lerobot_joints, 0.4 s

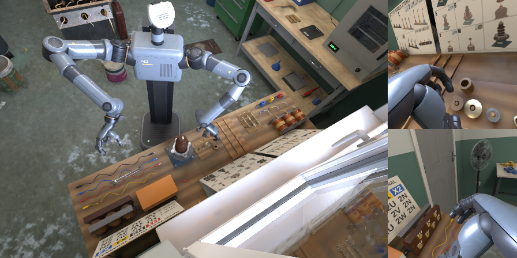R joints 111 82 -111 123 -131 63 -29, 578 -214 324, 55 34 -76, 52 -86 0, 72, tips 17 2 124, 28 91 125, 6 91 124, -13 40 66. L joints 81 79 -122 120 -139 71 -22, 390 363 66, 14 -4 -99, -25 -97 0, 25, tips 17 -18 107, 27 -75 109, 6 -44 75, -13 -41 66. Torso joints 742. Base. Camera 987 66 1344, -46 13 -88, 4 99 12
{"right_j1.pos": 110.6, "right_j2.pos": 82.4, "right_j3.pos": -111.5, "right_j4.pos": 123.2, "right_j5.pos": -131.3, "right_j6.pos": 63.2, "right_j7.pos": -28.8, "right_grip.pos": 75, "right_thumb_x.pos": 16.5, "right_thumb_y.pos": 2.4, "right_thumb_z.pos": 123.7, "right_index_x.pos": 27.6, "right_index_y.pos": 90.6, "right_index_z.pos": 124.6, "right_middle_x.pos": 5.6, "right_middle_y.pos": 90.7, "right_middle_z.pos": 124.3, "right_ring_x.pos": -13.1, "right_ring_y.pos": 40.3, "right_ring_z.pos": 66.4, "left_j1.pos": 80.5, "left_j2.pos": 78.9, "left_j3.pos": -122.0, "left_j4.pos": 120.0, "left_j5.pos": -139.2, "left_j6.pos": 70.6, "left_j7.pos": -22.1, "left_grip.pos": 26, "left_thumb_x.pos": 17.3, "left_thumb_y.pos": -17.9, "left_thumb_z.pos": 107.4, "left_index_x.pos": 26.5, "left_index_y.pos": -74.7, "left_index_z.pos": 108.9, "left_middle_x.pos": 5.6, "left_middle_y.pos": -43.5, "left_middle_z.pos": 74.9, "left_ring_x.pos": -13.1, "left_ring_y.pos": -40.6, "left_ring_z.pos": 66.3, "t1.pos": 742.0, "forward.pos": 0.0, "left.pos": 0.0, "turn_left.pos": 0.0}

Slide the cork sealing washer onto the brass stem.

{"right_j1.pos": 110.6, "right_j2.pos": 82.5, "right_j3.pos": -111.5, "right_j4.pos": 123.3, "right_j5.pos": -131.4, "right_j6.pos": 63.2, "right_j7.pos": -28.8, "right_grip.pos": 75, "right_thumb_x.pos": 16.6, "right_thumb_y.pos": 2.7, "right_thumb_z.pos": 123.7, "right_index_x.pos": 27.2, "right_index_y.pos": 90.5, "right_index_z.pos": 124.5, "right_middle_x.pos": 5.6, "right_middle_y.pos": 90.9, "right_middle_z.pos": 124.4, "right_ring_x.pos": -13.3, "right_ring_y.pos": 40.2, "right_ring_z.pos": 66.5, "left_j1.pos": 76.2, "left_j2.pos": 76.6, "left_j3.pos": -122.1, "left_j4.pos": 114.3, "left_j5.pos": -140.0, "left_j6.pos": 68.1, "left_j7.pos": -19.8, "left_grip.pos": 26, "left_thumb_x.pos": 17.4, "left_thumb_y.pos": -17.5, "left_thumb_z.pos": 107.4, "left_index_x.pos": 27.0, "left_index_y.pos": -74.2, "left_index_z.pos": 108.8, "left_middle_x.pos": 5.6, "left_middle_y.pos": -43.7, "left_middle_z.pos": 74.4, "left_ring_x.pos": -13.3, "left_ring_y.pos": -40.7, "left_ring_z.pos": 65.9, "t1.pos": 742.1, "forward.pos": 0.1, "left.pos": 0.0, "turn_left.pos": 0.0}
